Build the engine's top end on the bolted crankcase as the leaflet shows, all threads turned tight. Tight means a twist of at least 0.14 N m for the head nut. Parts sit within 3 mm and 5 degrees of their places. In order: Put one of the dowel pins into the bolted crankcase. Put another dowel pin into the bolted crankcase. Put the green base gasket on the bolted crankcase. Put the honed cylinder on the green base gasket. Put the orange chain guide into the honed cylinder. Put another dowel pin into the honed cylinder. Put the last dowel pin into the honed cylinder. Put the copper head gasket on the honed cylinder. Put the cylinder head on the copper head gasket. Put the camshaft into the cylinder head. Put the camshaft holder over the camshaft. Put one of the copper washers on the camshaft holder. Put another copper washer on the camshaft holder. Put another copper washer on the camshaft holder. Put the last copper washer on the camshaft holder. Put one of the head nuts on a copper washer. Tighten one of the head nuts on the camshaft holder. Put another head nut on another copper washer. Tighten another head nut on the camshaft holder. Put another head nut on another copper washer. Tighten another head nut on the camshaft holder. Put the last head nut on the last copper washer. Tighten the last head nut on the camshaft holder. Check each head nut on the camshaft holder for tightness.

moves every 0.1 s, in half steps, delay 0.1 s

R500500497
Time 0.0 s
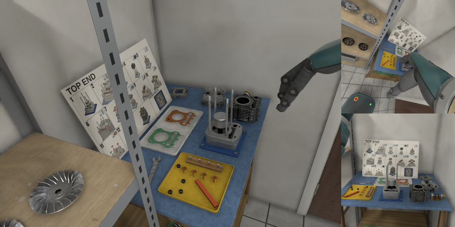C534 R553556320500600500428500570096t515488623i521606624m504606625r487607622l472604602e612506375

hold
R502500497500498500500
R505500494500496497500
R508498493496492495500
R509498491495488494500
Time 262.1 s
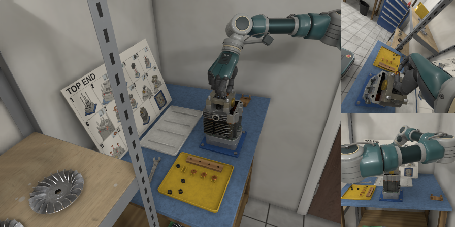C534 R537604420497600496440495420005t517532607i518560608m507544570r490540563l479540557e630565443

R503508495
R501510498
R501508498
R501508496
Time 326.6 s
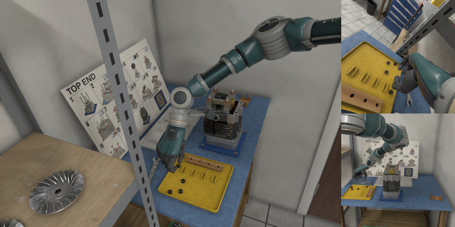C534 R491645386498600496454496412009t517530606i518564608m506543574r490541566l479539559e572561423

R497526493t500500499i500498500
R499508497501500503500t501508497i501494497m500500498r500500499l500500499
Rt500502501i500501501m499500500r499500500l501500500
Rt500499502m500500501l501500500
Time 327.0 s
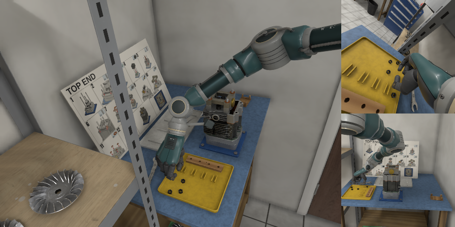C534 R489653384498600495455494411003t518533604i519559606m506543573r490541566l479539559e570567419

Rt500498502i499504502r500500501l500500501
hold
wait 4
R505500496
R514510490500508500500
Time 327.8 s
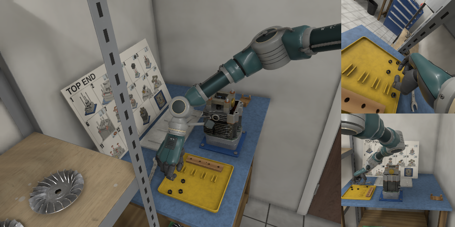C534 R489653384497600495455494411006t518532606i518563608m507543575r490541566l479539560e570567419

R526520483500516500500
R526520483500514500500
R518514488500510500500
R508510491
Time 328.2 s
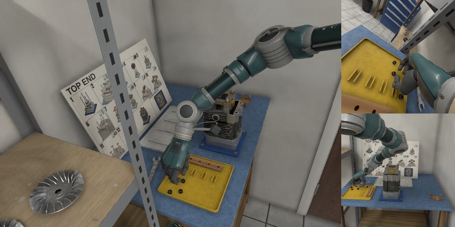C534 R493656382497600495448494415006t518532606i518563608m507543575r490541566l479539560e573567421

R503508495
R501512496
R501514496
R502510497
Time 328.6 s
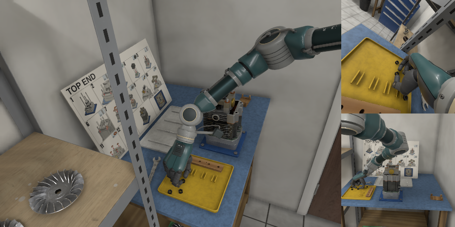C534 R494658381497600495446494416006t518532606i518563608m507543575r490541566l479539560e574569421

R501502498
Rt500499500
hold
Rt499502501i500497500
Rt500504501i501495500
hold
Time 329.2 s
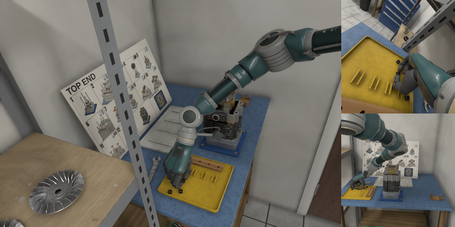C534 R494660381497600495446494416006t518532606i518562608m507543575r490541566l479539560e574570420

Rt500502500
Rt500500499i500498499m500500499r500500499l500500499
Rt500501498i500497498m500500497r500500497l501500497
Rt500502498i500496498
